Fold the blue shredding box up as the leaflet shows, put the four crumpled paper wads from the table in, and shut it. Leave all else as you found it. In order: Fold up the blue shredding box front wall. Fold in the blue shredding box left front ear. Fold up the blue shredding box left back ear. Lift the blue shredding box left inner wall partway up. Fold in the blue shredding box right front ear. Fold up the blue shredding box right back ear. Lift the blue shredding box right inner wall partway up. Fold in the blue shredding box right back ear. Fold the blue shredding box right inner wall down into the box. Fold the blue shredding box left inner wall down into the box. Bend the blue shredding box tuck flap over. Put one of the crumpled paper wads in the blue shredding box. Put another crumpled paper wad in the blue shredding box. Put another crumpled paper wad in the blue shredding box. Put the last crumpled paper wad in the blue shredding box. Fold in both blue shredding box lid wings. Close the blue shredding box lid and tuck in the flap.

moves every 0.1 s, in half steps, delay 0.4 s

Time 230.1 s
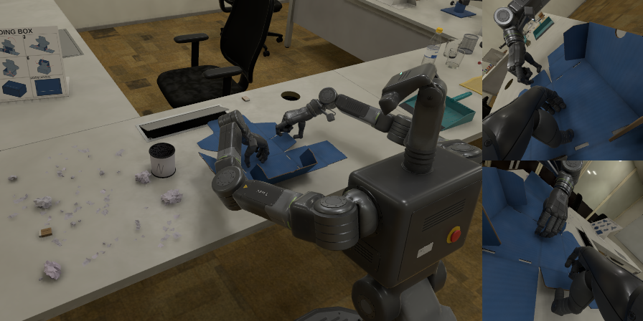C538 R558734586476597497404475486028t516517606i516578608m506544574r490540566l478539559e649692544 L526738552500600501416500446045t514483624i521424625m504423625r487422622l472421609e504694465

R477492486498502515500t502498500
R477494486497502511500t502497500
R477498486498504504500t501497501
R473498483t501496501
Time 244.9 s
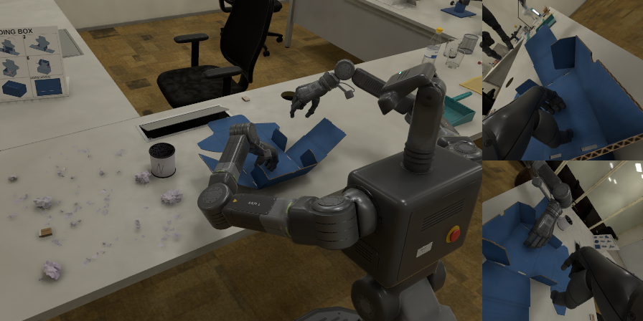C538 R563701576482597518406488469027t515517624i515574625m506544574r490540567l479539560e661678547 L534738539499600502422501438044t513483624i521424625m504423625r487422622l472421609e495699451

R477558521504500500500t501508499i501493498m500500499l500500499
R483562522t500495502i499507502m500500501r500500501l500500501 Lt504500501i501498501
R488552519t499497501 Lt504500501
R496526509 Lt504499501
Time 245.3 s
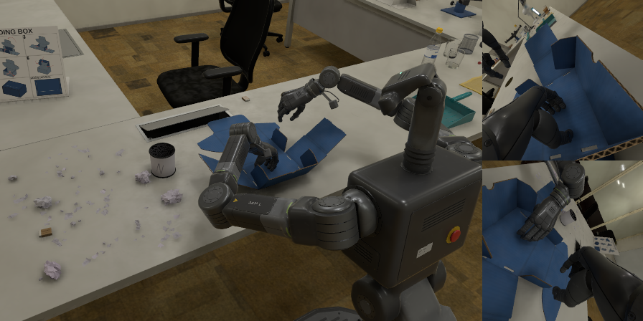C538 R552709580482594531407494465016t515524623i516566625m506544574r490540566l479539559e652679547 L534738539500600501422500438044t513483624i521424625m504423625r487422622l472421609e496699452

R498504501
Lt505500500
Li500497500
hold
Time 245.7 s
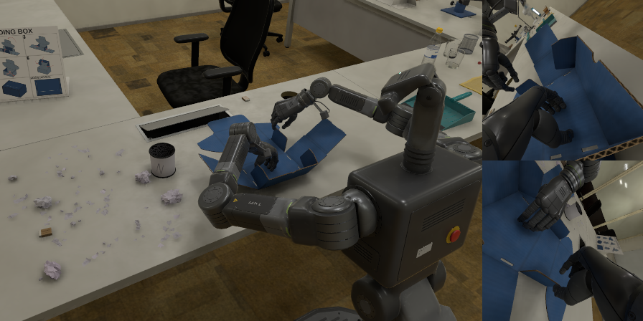C538 R549722585483593532407495464015t515526624i516567625m506544574r490540566l479539559e646685545 L534738540500600501422500438044t514483624i521425625m504423625r487422622l472421609e496699452

Lt505499501i499497500
R503498501
hold
Lt506500501m500501500
Li500498501
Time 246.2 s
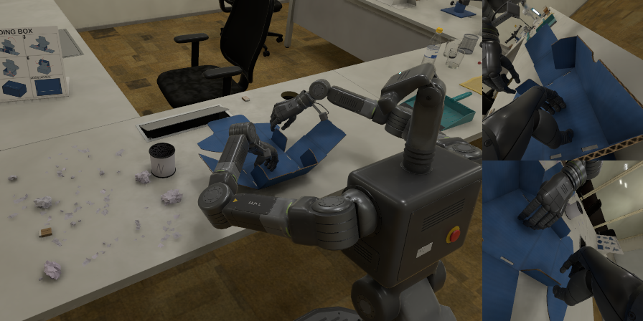C538 R548723585482593532407495464016t515525624i515568625m506544574r490540566l479539559e646685545 L534738539500600501422501438044t514483624i521424625m504423625r487422622l472421609e496699452

hold
R500500500t500502500i499498500 Lt507500501
R498518504t500505500i500495500
R493542511t500505500i500495500 Li499497501
R492548514500498500500t500505500i500494500 Lt507500501
R496536512t500504500i500494500
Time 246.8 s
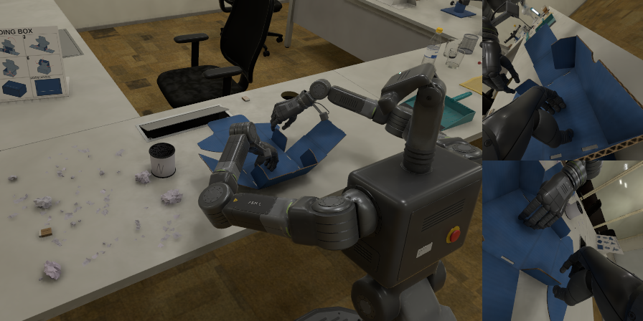C538 R549722586482593532407495464016t515525624i515568625m506544574r490540566l479539559e646685545 L534738539499600501421500438044t514483624i521424625m504424625r487422622l472421609e496699452

R497518507t500504500i501494500
Rt500504500i501494500 Lt508500500i499496500
Rt500504500i501494500
Rt500504500i501494500
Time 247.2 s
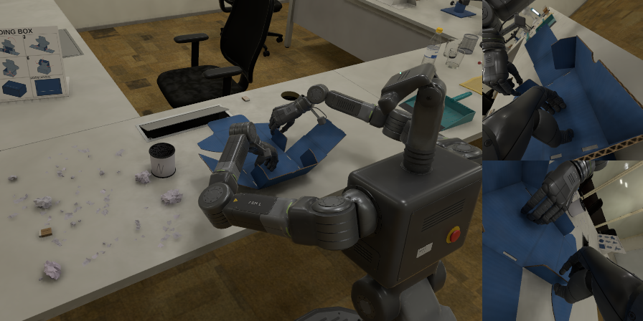C538 R548729587482593532407495464009t515530624i515563626m506544574r490540566l479539559e643688544 L534738539500600501421500438044t514483625i521424626m504424625r487422622l472421609e496699452

Rt500504500i501495499
Rt500504500 Lt509500501
R501496497503500501500t500502499i500497499
R503490493t501508497i501490497m500500499r500500498l500500499
